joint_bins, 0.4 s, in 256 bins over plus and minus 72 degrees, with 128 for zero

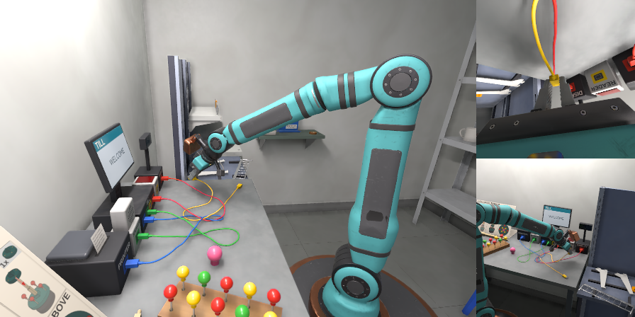R joints 54 -4 122 -4 23 4, 441 -529 835, 35 -52 -78, 82 57 -1, 16. Camera 703 371 1249, -43 -83 -34, -89 45 3

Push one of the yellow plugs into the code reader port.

128 134 122 178 139 53 1
